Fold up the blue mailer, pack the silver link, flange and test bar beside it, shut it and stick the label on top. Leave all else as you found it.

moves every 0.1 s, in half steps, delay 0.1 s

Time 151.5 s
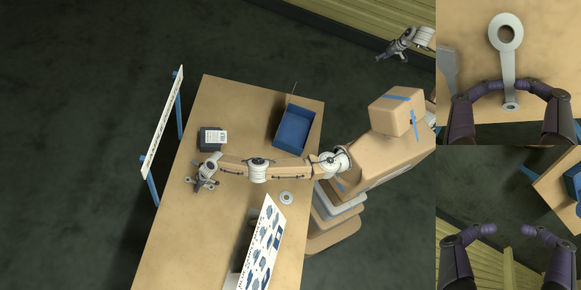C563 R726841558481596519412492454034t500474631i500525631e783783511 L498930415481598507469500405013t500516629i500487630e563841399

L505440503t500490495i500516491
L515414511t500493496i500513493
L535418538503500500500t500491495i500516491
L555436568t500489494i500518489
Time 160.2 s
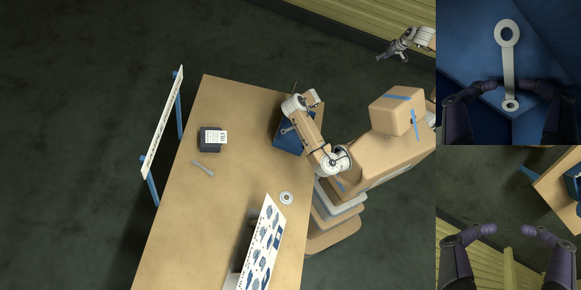C563 R727842558481596519412492454034t500474631i500525631e783783511 L631923502500600500456500590031t500524630i500477630e603821467

L502390496
L506390495
L510388494
L513388491e519432470
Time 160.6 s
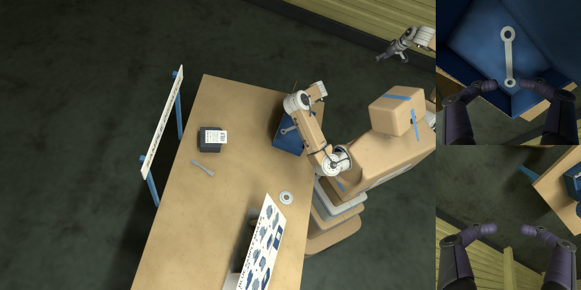C563 R727842558481596519412492454034t500474631i500525631e783783511 L632901501500600501456499590031t500524630i500476630e602807461

L517388489
L510390484500496500500i500501500
L498396476500486500500
L476406463503478500500e495446441
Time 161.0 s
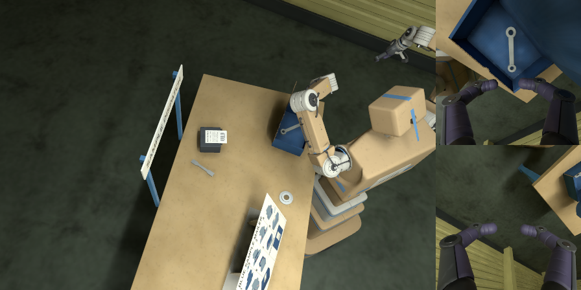C563 R727842558481596519412492454034t500474631i500525631e783783511 L635878500500600501455499589031t500524630i500477630e605793454

L450418448503472500500e479446423
L434428438504466502500e466458416
L429438435506458500500e466466411
L423446434506456500500e465476409
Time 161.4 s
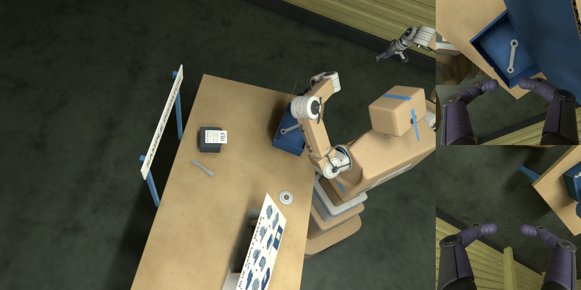C563 R727841558481596519412492454034t500474631i500525631e783783511 L626861490499600504439496579030t500524630i500477630e601782438

L417458434504460499500e462490415
L412474436503462500500
L404494440504460502500
L404514448506460500500
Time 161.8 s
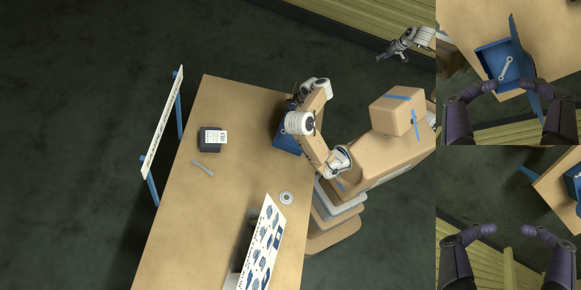C563 R727841558481596519412492454034t500474631i500525631e783783511 L609852477498600508418493557030t500524630i500477630e592780419

L400532456506460500500
L401546466503460500500
L404554476503462500500e462544474
L405560481506460500500
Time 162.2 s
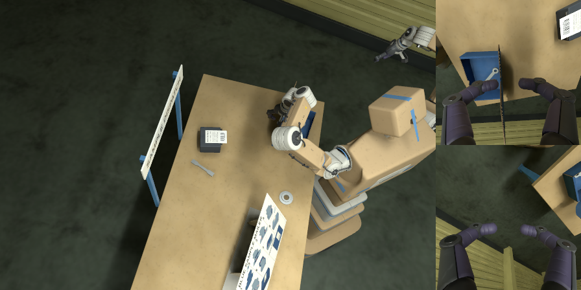C563 R726841558481596519412492454034t500474631i500525631e783783511 L589858469496599511405493532030t500524630i500477630e581788408

L405562484506458500500
L406560482504458502500
L406558482504462502500
L405556481504462502500
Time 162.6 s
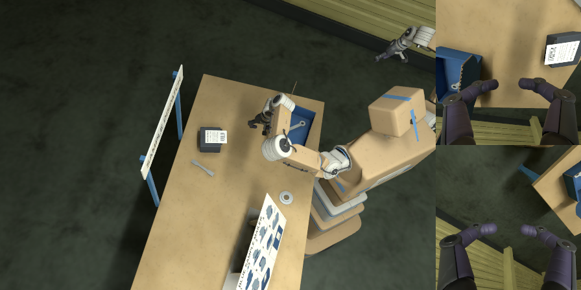C563 R726841558481596519412492454034t500474631i500525631e783783511 L569870465494599513400494503030t500524630i500477630e573799403

L404554476504458502500
L404552471504458502500
L406552467504462502500
L408550463504462502500
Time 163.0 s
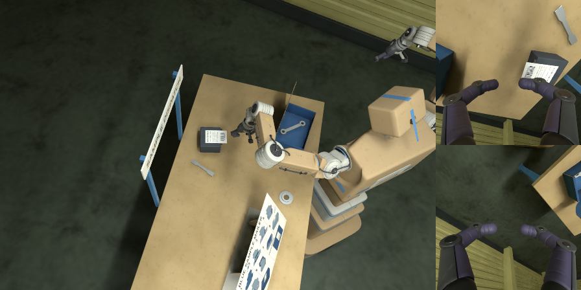C563 R726841558481596519412492454034t500474631i500525631e783783511 L549882461491599514403495474030t500524630i500477630e569808400

L408550460504458502500
L409550454504456502500e486546496
L412552449504460502500e486548502
L415554446503462503500e488546505
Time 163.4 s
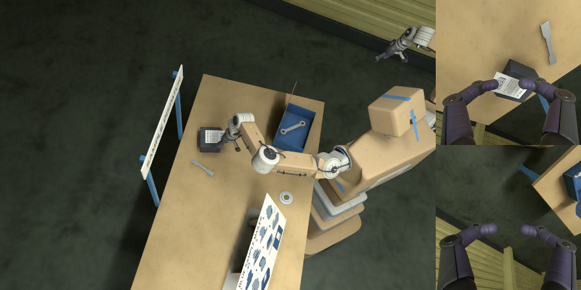C563 R726841558481596519412492454034t500474631i500525631e783783511 L532891455489598514413497451030t500524630i500477630e566817399

L415554443503460503500e491544511
L420554442504460502500e491544518
L421556441504462502500e492542528
L439544452503470503500e493534529
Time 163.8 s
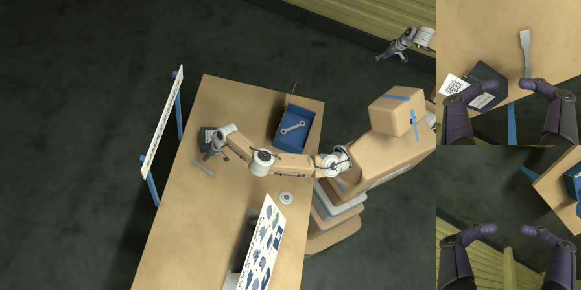C563 R726841558481596520412492454034t500474631i500525631e783783511 L514903444486598513430499429030t500524630i500477630e564826401

L471520475501484504500
L492502491
hold
hold
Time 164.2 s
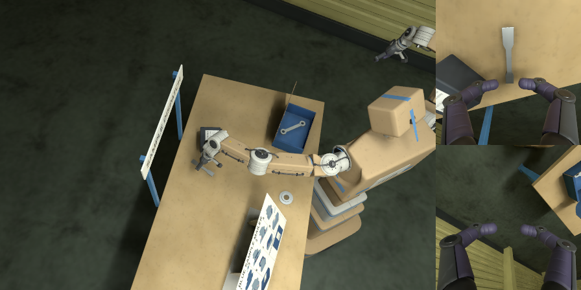C563 R726841558481596519412492454034t500474631i500525631e783783511 L504911436483598512443501418030t500524630i500477630e563830403

L497534500
L492570499
L492580499
L497568500
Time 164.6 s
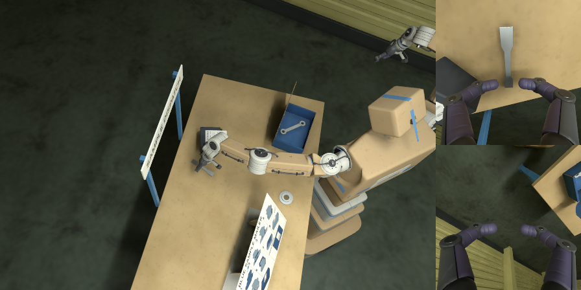C563 R726841558481596519412492454034t500474631i500525631e783783511 L503918436483598512443500418030t500524630i500477630e563834406

L502546499
L503528497
L503510497
hold
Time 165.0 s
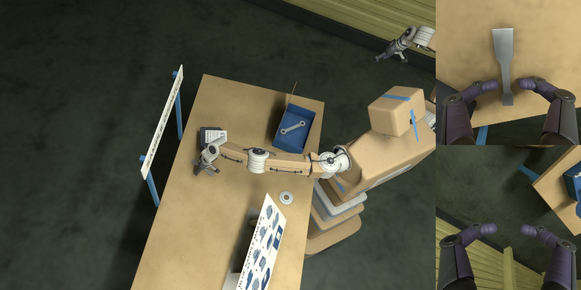C563 R726841558481596519412492454034t500474631i500525631e783783511 L502929437483598512443500418030t500524630i500477630e563840409

hold
Lt500496500i500504500
hold
Lt500496500i500505500
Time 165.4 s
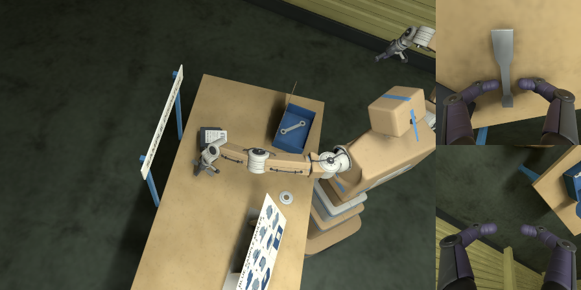C563 R726841558481596519412492454034t500474631i500525631e783783511 L502930436483598512443500418026t500522630i500479630e563841409

Lt500497500i500504500
Li500504500
Lt500497500i500504500
Lt500497500i500504500
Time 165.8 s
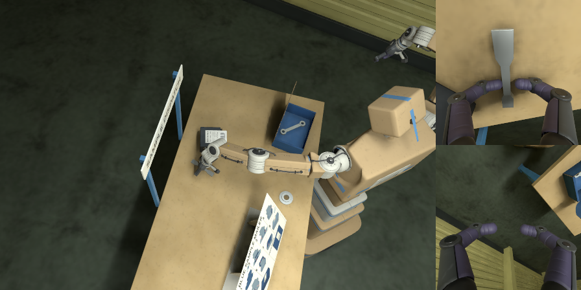C563 R726841558481596519412492454034t500474631i500525631e783783511 L502930436483598512443500418018t500518630i500483630e563841409

Lt500497500i500504500
Lt500497500i500504500
Lt500497500i500504500
Lt500496500i500500501
Lt500496497i500509495
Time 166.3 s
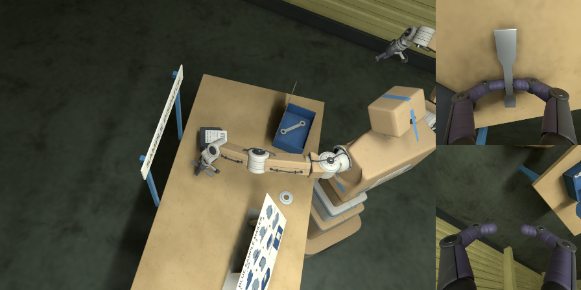C563 R726841558481596519412492454034t500474631i500525631e783783511 L502930436483598512443500418009t500514630i500488631e563841409

Lt500490493i500518488
Lt500485489i500525481
L503490500t500486490
L503482500t500486491i500523484
L506458500t500489494i500519489
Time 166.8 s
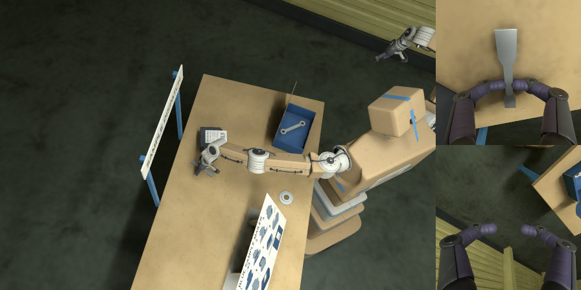C563 R726841558481596519412492454034t500474631i500525631e783783511 L502929437483598512443500418007t500513629i500489630e563840409

L508422501t500493496i500513493
L526402509i500514492
L555404522502500499500t500490495i500516490
L575414533503500497500t500489493i500518488
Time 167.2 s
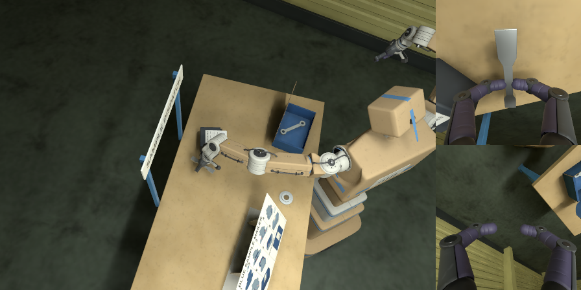C563 R726841558481596519412492454034t500474631i500525631e783783511 L503917438482598512443500418007t500513629i500490630e563833404

L582420541t500487492i500521486
L582426544t500486490i500523483
L584428547500500497500t500484489i500525481e504470499
L587432550502500496500e507456505
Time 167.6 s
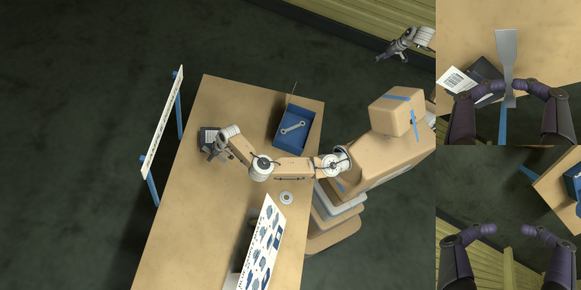C563 R726841558481596519412492454034t500474631i500525631e783783511 L517902444483597514443502418007t500513629i500490630e564828395

L589434553502500496500e509446513
L589434553502500496500e511442522
L590436550e513440528
L590434547e517438533
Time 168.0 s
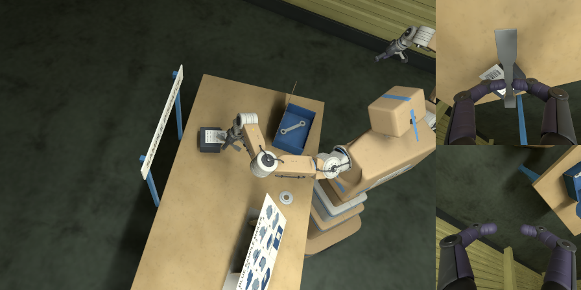C563 R726841558481596519412492454034t500474631i500525631e783783511 L536887456483597516443504418007t500513629i500490630e565818396

L591432546500500497500e521436534
L590430541e526434533
L588426536e533432532
L587424528497512500500e540428529
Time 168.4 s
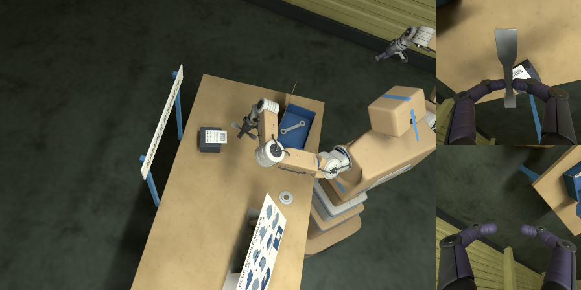C563 R726841558481596519412492454034t500474631i500525631e783783511 L552875465484597516443504418007t500513629i500490630e570805402

L588424523493530504500e550422528
L590424516487550506500e557422530
L590426510482566507500e561430532
L594430509478576508500e573430530
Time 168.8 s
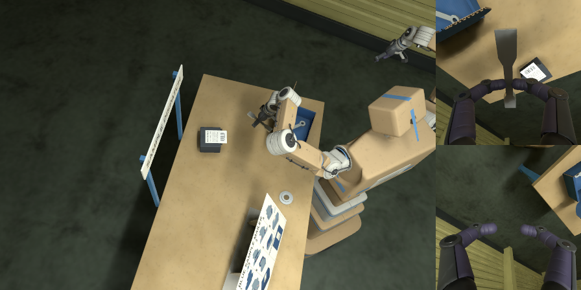C563 R726841558481596519412492454034t500474631i500525631e783783511 L571859471483597515429498430007t500513629i500490630e579790407

L597440507477578507500e577434532
L603458507477580507500e572448536
L604480511475578505500e560464543
L605502516474582504500e555476553
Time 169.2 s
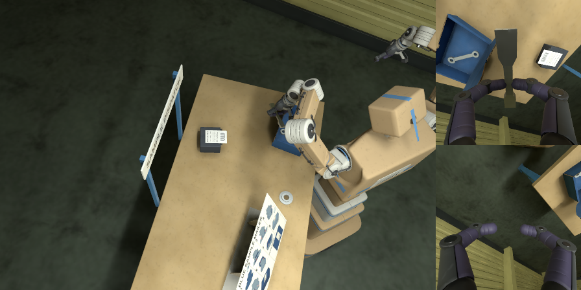C563 R727841558481596519412492454034t500474631i500525631e783783511 L590847472483598509404485477007t500513629i500490630e594777412

L601524520476580502500e546486561
L595546522474580501500e541498570
L587560526476578499500e533512582
L581572528475580498500
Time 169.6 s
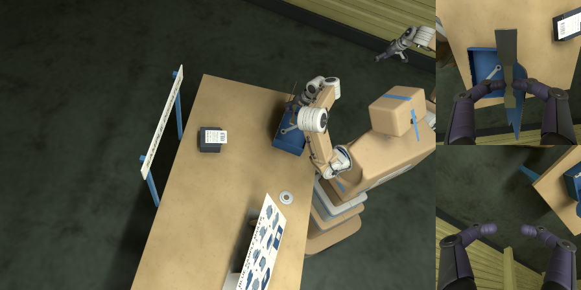C563 R727841558481596519412492454034t500474631i500525631e783783511 L611851477482598501408483536007t500513629i500490630e604773424

L574576529476578497500
L563582528478570495500
L543584523482558494500
L517586517488538495500
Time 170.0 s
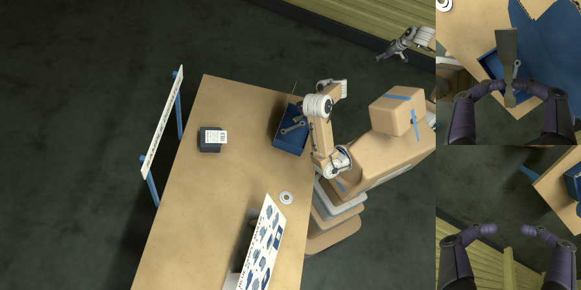C563 R727842558481596519412492454034t500474631i500525631e783783511 L626867483481598493441494580007t500513629i500490630e612778442

L495590510495520497500
L484590506e485548544
L483590504e485550541
L486570502e489542533
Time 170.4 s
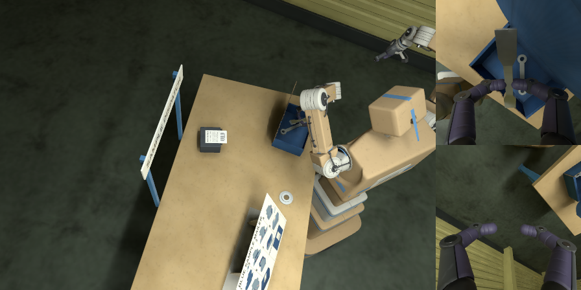C563 R727842558481596519412492454034t500474631i500525631e783783511 L627886486481598490456501590007t500513629i500490630e612788453

L492534499
hold
hold
L500498497
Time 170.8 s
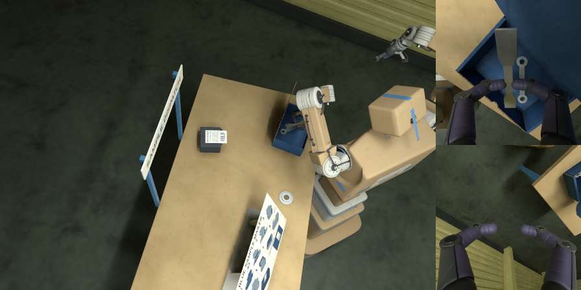C563 R727842558481596519412492454034t500474631i500525631e783783511 L625895487481598490456500590007t500513629i500490630e610793457

hold
L500514497
L499542496
L499570496
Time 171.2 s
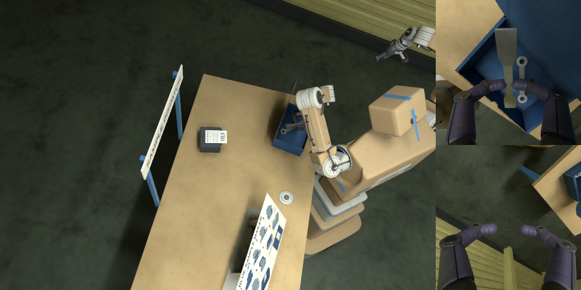C563 R727842558481596519412492454034t500474631i500525631e783783511 L625896487481598491456500590007t500513629i500490630e610794458

L499584496e488572539
L500580497e487574534
L500568497e485572526
L500554497e487560519
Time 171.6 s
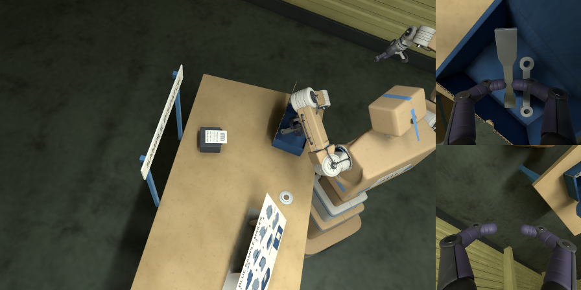C563 R727842558481596519412492454034t500474631i500525631e783783511 L625913487481598490456501590007t500513629i500490630e609807465

L499536496
L497524497
L499520496
L500518497
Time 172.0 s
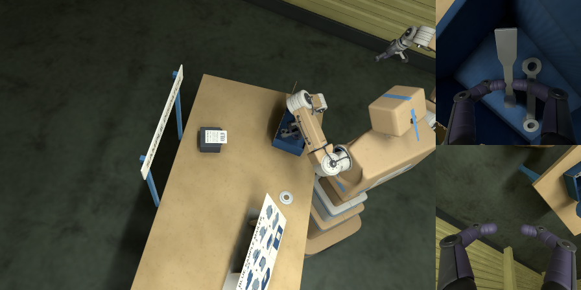C563 R727842558481596519412492454034t500474631i500525631e783783511 L625922486481598490456500590007t500513629i500490630e607816468

L500520497
L499522498
L499520498
L500516497
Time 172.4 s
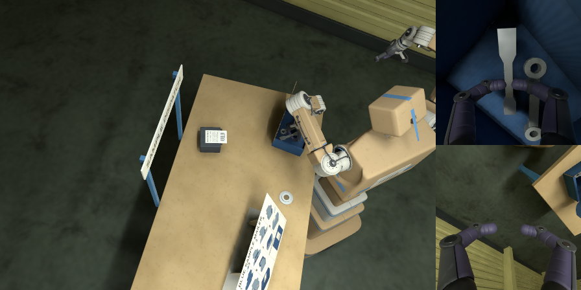C563 R727842558481596519412492454034t500474631i500525631e783783511 L625927487482598491456500590007t500513629i500490630e607820469

hold
hold
hold
Lt500492495i500514491
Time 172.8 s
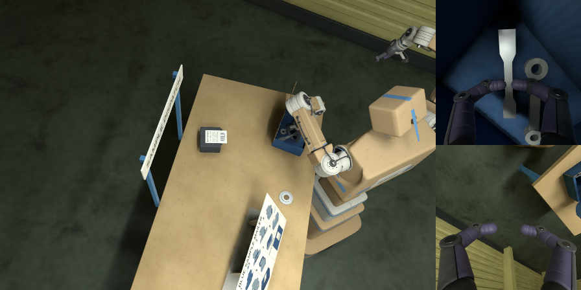C563 R727841558481596519412492454034t500474631i500525631e783783511 L625928487481598492456499590007t500512629i500489630e607821469

L500504497t500501500i500501500
L500502497t500502500i500498500
Lt500505500i500496500
L500500497t500511501i500490500
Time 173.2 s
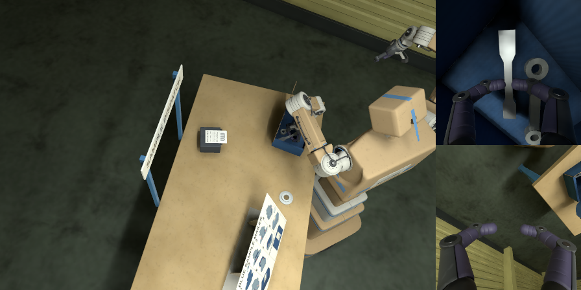C563 R727842558481596519412492454034t500474631i500525631e783783511 L625928487481598492456499590009t500513629i500488631e607821469

L500496497t500524504i500476501
L499484496t500531509i500477506
L497468497t500528508i500485505
L497440497t500510504
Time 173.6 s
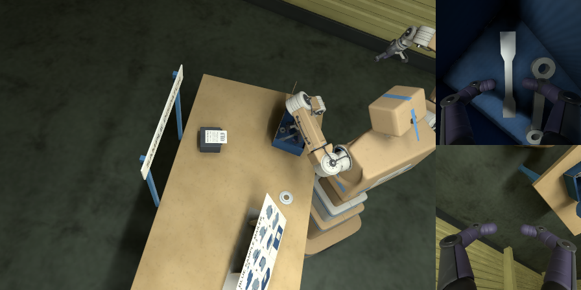C563 R727842558481596519412492454034t500474631i500525631e783783511 L625927487481598491456500590049t500535633i500469633e607820469

L500414497t500499500
L498402494t500491499
L494406487t500492499
L470436462e470448455
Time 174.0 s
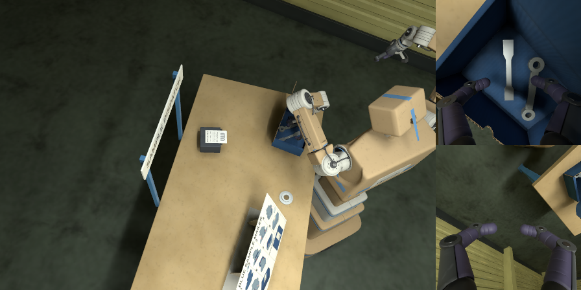C563 R727842558481596519412492454034t500474631i500525631e783783511 L625911486481598492456499590063t500543637i500463636e606809465

L451466442499500498500t500497500
L463488453
L485496479
hold
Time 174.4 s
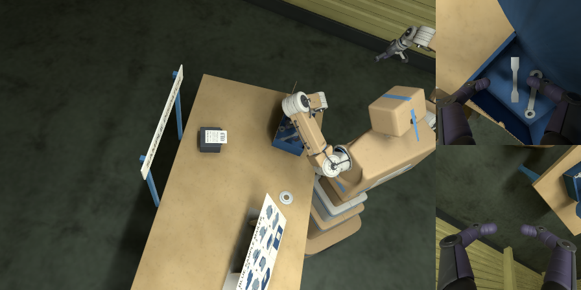C563 R726841558481596519412492454034t500474631i500525631e783783511 L618903478482598492456500590058t500537636i500463636e598801455

hold
hold
hold
B500499502
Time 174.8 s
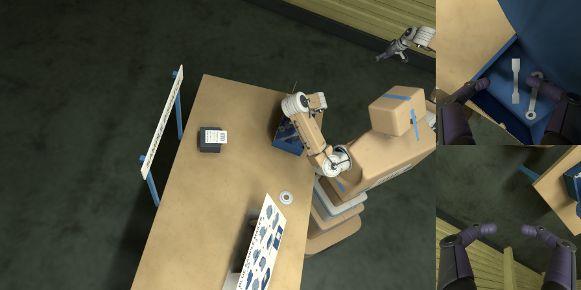C563 R727842558481596519412492454034t500474631i500525631e783783511 L617903478482598491456500590057t500537636i500463636e598801455

B500497511
B501493523
B502488536
B503484548
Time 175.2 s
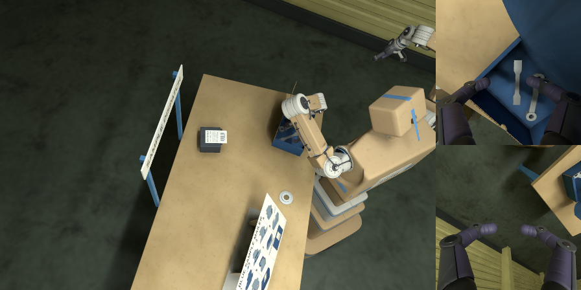C563 R723841559480596519413492451034t500474631i500525631e781783514 L617903475482598490453500588057t500537636i500463636e598801453

B503481557
B503478566
B504477573
B505475577
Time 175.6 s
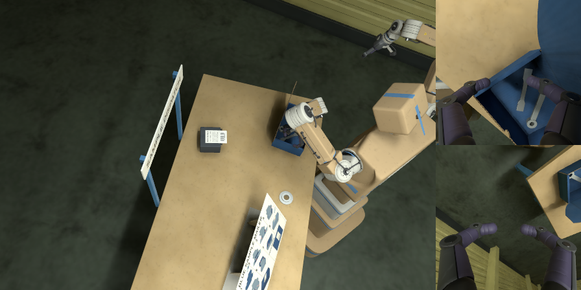C563 R708842566478596515422492438034t500474631i500525631e773783531 L617903466484598488440500580057t500537636i500463636e602801440

B505474580
B505474580
B504475578
B504477573
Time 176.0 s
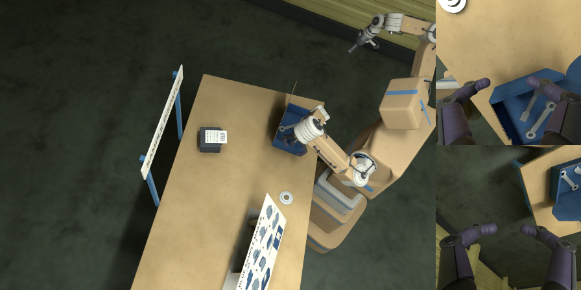C563 R686842571475596510438492422034t500474631i500525631e756783551 L619903453487598484423500564057t500537636i500463636e610801424

B504479566
B503481558
B502484548
B502488536
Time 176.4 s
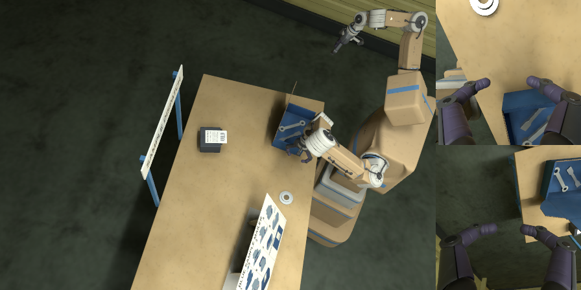C563 R665842571473596505455492411034t500474631i500525631e738783565 L623903442491598482412500548057t500537636i500463636e620801412

B501492525
hold
hold
hold
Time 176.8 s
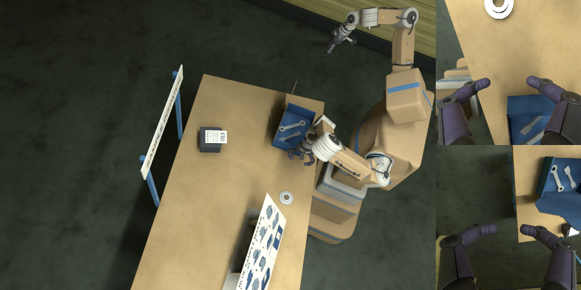C563 R658842570473596503462492408034t500474631i500525631e731783569 L625903438492598481409500541057t500537636i500463636e625801408

hold
hold
L489506459510492499500
L477514420519484497500
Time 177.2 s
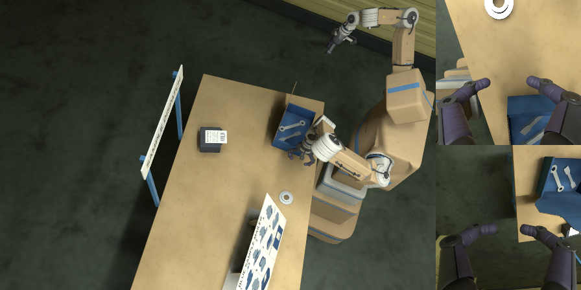C563 R658842569473596503462492408034t500474631i500525631e731783569 L625903438492598481409500541057t500537636i500463636e624801408

L475514396526478496500e480540328
L480508396529474497500e500560308
L478508400530470495500e529572308
L471510401529468494500
